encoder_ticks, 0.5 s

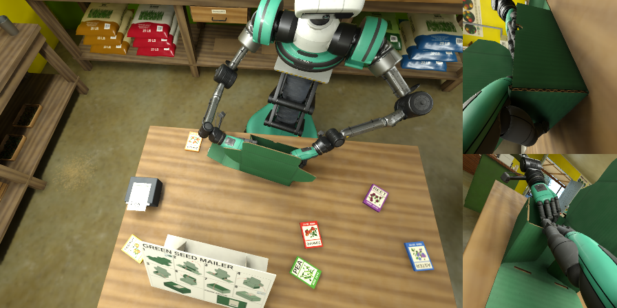R joints 46 27 -22 72 98 -84 -71, 546 -118 793, -7 48 -88, 11 88 47, 27, tips 51 105 74, 26 141 100, 4 153 102, -17 145 97, -40 124 84. L joints 67 58 -75 113 45 -25 -22, 569 107 811, 67 0 -74, -18 97 -16, 4, tips 13 -35 124, 20 -52 122, 4 -56 123, -12 -60 121, -27 -62 109. Torso joints 182. Base. Camera 975 15 1778, -36 -18 -91, -37 93 -4
2572,2359,1799,2870,3168,1096,1244,27,51,105,74,26,141,100,4,153,102,-17,145,97,-40,124,84,2809,2713,1195,3331,2561,1762,1795,4,13,-35,124,20,-52,122,4,-56,123,-12,-60,121,-27,-62,109,182,0,0,2048

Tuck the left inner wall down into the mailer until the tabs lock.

2579,2351,1787,2840,3159,1090,1245,29,50,104,77,26,143,97,4,153,102,-17,145,97,-42,119,89,2795,2698,1183,3303,2548,1792,1777,0,18,-58,115,20,-49,121,4,-56,124,-12,-58,120,-28,-59,109,181,0,0,2048
